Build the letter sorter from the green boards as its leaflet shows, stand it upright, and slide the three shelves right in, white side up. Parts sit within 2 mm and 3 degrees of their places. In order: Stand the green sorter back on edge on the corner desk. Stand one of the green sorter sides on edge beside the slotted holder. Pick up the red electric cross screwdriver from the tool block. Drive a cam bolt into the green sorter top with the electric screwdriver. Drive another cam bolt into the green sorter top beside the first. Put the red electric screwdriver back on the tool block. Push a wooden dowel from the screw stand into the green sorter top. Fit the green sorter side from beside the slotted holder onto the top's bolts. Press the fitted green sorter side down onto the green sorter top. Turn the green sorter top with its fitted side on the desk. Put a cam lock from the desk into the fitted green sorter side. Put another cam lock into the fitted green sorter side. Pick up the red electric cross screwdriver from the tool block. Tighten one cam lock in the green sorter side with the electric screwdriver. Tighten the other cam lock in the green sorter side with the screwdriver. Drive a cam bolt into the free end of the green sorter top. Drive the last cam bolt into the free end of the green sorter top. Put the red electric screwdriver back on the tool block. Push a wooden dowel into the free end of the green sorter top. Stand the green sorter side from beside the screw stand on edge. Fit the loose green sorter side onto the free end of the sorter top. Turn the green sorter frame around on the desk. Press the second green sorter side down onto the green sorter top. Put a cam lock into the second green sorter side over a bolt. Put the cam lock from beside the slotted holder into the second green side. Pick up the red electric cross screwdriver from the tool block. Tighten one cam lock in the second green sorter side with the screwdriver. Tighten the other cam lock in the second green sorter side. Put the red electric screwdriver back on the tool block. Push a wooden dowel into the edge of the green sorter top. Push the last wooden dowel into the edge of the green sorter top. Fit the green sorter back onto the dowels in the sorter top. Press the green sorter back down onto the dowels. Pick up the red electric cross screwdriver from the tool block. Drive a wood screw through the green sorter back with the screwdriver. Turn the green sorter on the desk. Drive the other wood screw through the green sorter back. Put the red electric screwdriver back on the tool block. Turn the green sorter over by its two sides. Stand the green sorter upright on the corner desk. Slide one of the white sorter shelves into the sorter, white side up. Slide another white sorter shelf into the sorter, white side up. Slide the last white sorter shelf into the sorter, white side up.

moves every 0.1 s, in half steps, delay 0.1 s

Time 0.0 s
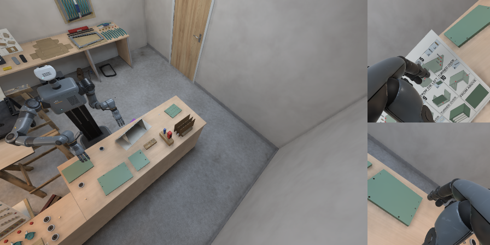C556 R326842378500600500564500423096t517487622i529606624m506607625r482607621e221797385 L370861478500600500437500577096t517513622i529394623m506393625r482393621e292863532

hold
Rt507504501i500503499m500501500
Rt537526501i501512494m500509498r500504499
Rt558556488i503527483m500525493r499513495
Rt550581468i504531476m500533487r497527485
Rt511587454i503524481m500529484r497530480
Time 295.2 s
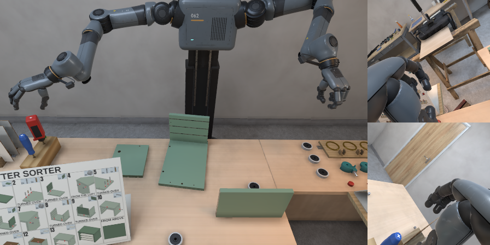C538 R354624434460591490422461452066t517505624i527588625m506588625r484588621e404578541 L635621430503599487475514596013t517474607i526433609m506456575r487460567e656550543

R428546554507514454500
R453544550507510457500
R474534538506508465500
R488522524504504476500
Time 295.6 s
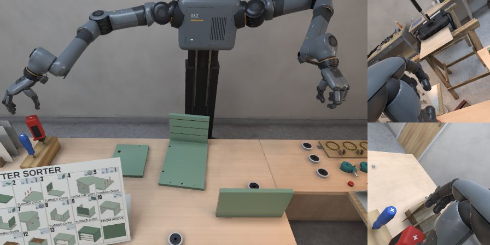C538 R341636445495600499409495459066t517505624i527588625m506588625r484588621e405579539 L635621430503599487475514596013t517474607i526433609m506456575r487460567e656550543

R494512512
hold
R500498500500502500500
hold
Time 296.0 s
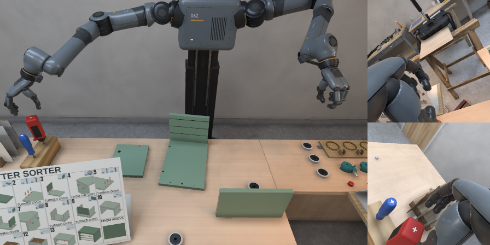C538 R340637447500600500409500459066t517505624i527588625m506588625r484588621e405580538 L635621430503599487475514596013t517474607i526433609m506456575r487460567e656550543

R500500500500500500500
hold
R500500500500498500500
R502508499501490502500
R503518498501482502500
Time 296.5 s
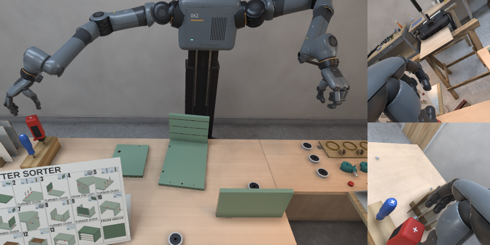C538 R340637447500600500409500458066t517505624i527588625m506588625r484588621e405580538 L635621430503599487475514596013t517474607i526433609m506456575r487460567e656550543

R503532495500480500500
R502542496500482500500
R502558499502488499500
R500568500e508528484
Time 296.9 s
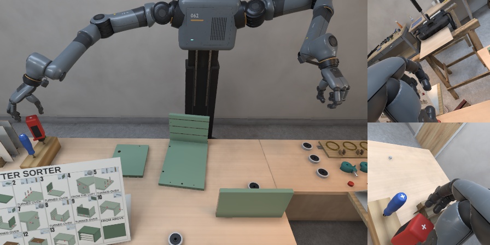C538 R341645446499600501416500446066t517505624i527588625m506588625r484588621e406583538 L635621430503599487475514596013t517474607i526433609m506456575r487460567e656550543

R500572500
R500566500
R501556502
R501538502
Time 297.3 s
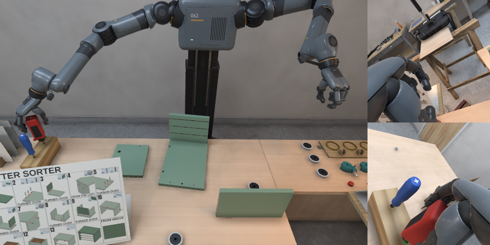C538 R341662446500600501416501445066t517505624i527588625m506588625r484588621e409591534 L635621430503599487475514596013t517474607i526433609m506456575r487460567e656550543

R500518503
R500504500
hold
R500500500
hold
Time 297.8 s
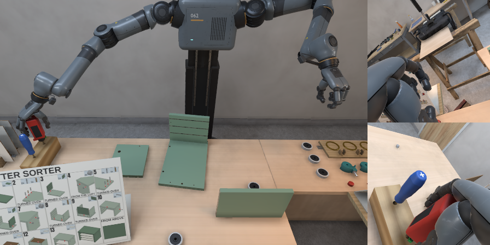C538 R341664446500600501416500445066t517505624i527588625m506588625r484588621e409593533 L635621430503599487475514596013t517474607i526433609m506456575r487460567e656550543

R500502500
R500504500
R500504500
R501504502
R501506502
